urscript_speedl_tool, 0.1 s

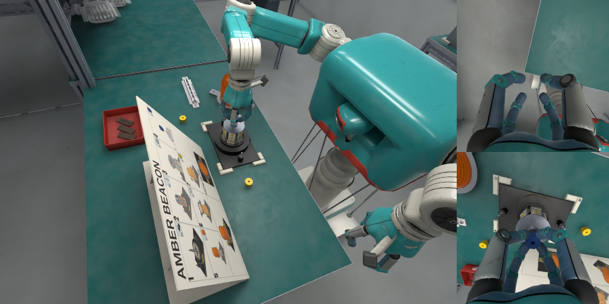R 58 521 512, 0 100 1, -21 1 -98, 19, tips 0 -16 122, 16 0 122, 0 16 122, -16 0 122. L 309 466 126, 1 100 0, -98 1 18, 36, tips 0 25 123, 25 0 123, 0 -25 123, -25 0 123. Camera 1398, 6 81 59, 100 -7 0

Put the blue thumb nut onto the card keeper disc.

speedl(in_tool([0.000, 0.000, 0.003, 0.00, 0.01, 0.09]), a=5) # right
rq_move(247) # right
set_thumb([0.000, -0.012, 0.009]) # right
set_index([0.000, 0.000, 0.000]) # right
set_middle([0.000, 0.000, 0.000]) # right
set_ring([0.000, 0.000, 0.000]) # right
speedl(in_tool([0.000, 0.000, 0.000, 0.00, 0.00, 0.00]), a=5) # left
rq_move(182) # left
set_thumb([0.000, 0.000, 0.000]) # left
set_index([0.000, 0.000, 0.000]) # left
set_middle([0.000, 0.000, 0.000]) # left
set_ring([0.000, 0.000, 0.000]) # left
